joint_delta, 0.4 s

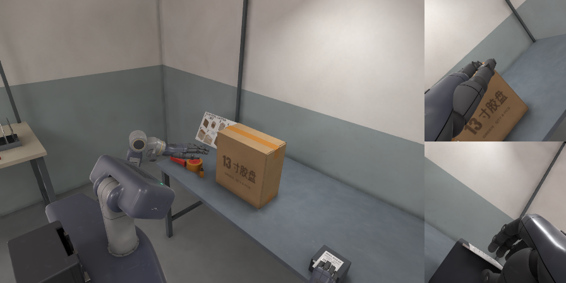R joints 54 59 -110 70 -84 -39 152, 684 -239 79, 86 13 -50, 49 7 87, 26, tips 15 26 124, 21 67 125, 4 67 125, -13 67 122, -27 68 109. L joints 62 69 -19 107 79 -100 -2, 450 316 381, 38 -17 -91, -83 37 -42, 29, tips 55 -104 74, 27 -143 97, 4 -153 102, -18 -145 97, -40 -123 85. Torso joints 441. Base. Camera -104 -448 996, 59 66 -46, 75 -66 2

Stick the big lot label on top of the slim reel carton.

R500500501500501500498489t500504500i500493500m500493500r500492500l499492500 L500500500500500500500501i500500500m500500500r500500500l500500500
